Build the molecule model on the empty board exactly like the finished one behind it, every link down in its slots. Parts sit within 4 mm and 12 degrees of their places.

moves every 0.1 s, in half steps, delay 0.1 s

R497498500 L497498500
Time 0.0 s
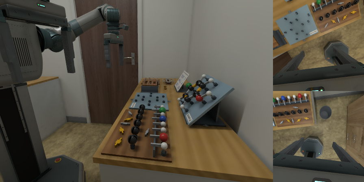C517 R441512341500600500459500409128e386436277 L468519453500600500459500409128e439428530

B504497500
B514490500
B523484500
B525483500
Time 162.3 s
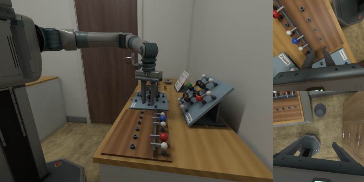C517 R425512319500600500459500409128e371437253 L514565413499600501418499558038e480479492

L519496374499566498500
L519498374500568500500
L517498375500568500500
L517498375499568498500
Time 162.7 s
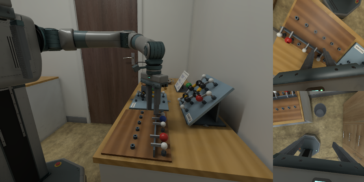C517 R425512319500600500459500409128e371437254 L517565391499600501448499585038e486479471

L517496372499568498500e507508365
L517498375499568498500e500508366
L517498385499566498500
L515502399499562498500
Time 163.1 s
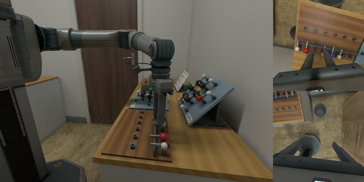C517 R425512319500600500459500409128e371436253 L520564369499600501486499599038e487481448

L511512424499550498500
L506524451499536498500
L504538475499520498500
L501546492
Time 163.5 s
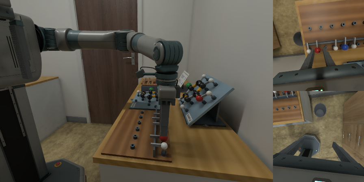C517 R424512319500600500459500409128e371437253 L522567356500600501514499599038e485484432

L500542500
L498530501
L498516501
hold
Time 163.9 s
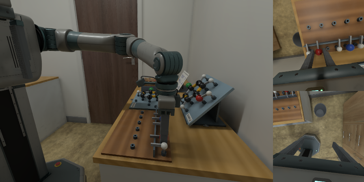C517 R425512319500600500459500409128e371437253 L522574356500600501516499599038e485489430

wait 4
L498498504
hold
L499498506
hold
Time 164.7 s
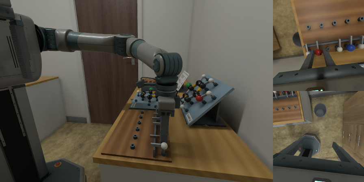C517 R425512319500600500459500409128e371437253 L522575356500600501516499599038e484489430

hold
hold
L498498501500500500496
hold
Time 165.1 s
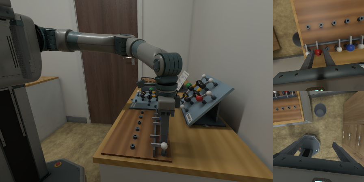C517 R425512319500600500459500409128e371437253 L523575356500600501516499599038e485489430

L498498501500500500496
hold
L497498502500500500496
hold
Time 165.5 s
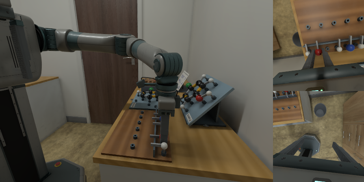C517 R425512319500600500459500409128e371437253 L523575356500600501516499599030e485489430

L497496502499500498496
L497482502
L497462502e502476499
L498436504500498500500
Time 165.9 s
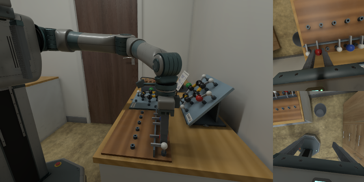C517 R425512319500600500459500409128e371437253 L523574356501600501516499599029e485489431

L499420506500492500500
L498426517500478503500
L497438530500460503500
L495462544501442502500
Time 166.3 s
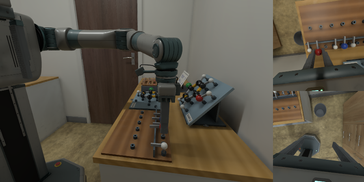C517 R424512319500600500459500409128e371436253 L522563357501600501511499599029e485482433

Re501502502 L494480552500428500500e506484545
L495494556500422500500e506490548
L496498558500418500500e504490549
L496498558501418502500
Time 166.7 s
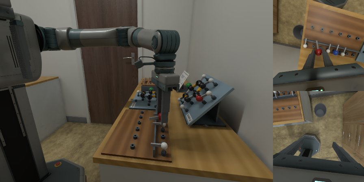C517 R425512319500600500459500409128e371436254 L522558365500600501473499596029e487478442

L493498558501418502500
L493498558501418502500
L494498559500418500500
L496498558500418500500e498496551
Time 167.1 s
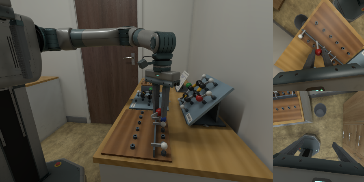C517 R425512319500600500459500409128e371436254 L521558375499600501431499572029e487477451

L495498556500418500500e497494550
L495496556501418502500e496492545
L493498558501418502500e494494549
L493498558501418502500
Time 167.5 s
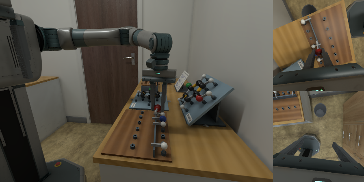C517 R425512319500600500459500409128e371436254 L521558384499600500405499531029e487476461

L493498558501418502500
L495498556500418500500
L495498556500418500500
L495498556500418500500e490498547
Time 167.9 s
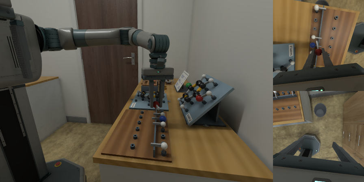C517 R425512319500600500459500409128e371436254 L520558394499600500402499482029e486475470

L495498556500418500500e489492546
L495498556501418502500
L495498556501418502500
L495498556500418500500
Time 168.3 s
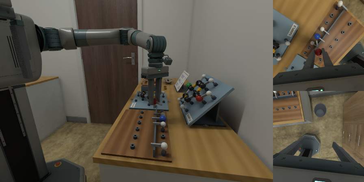C517 R425512319500600500459500409128e371436254 L520558404499600499422499437029e483474480

L495498556500418500500
L495496556500418500500
L495496556500416500500e482494546
L495498556500416500500
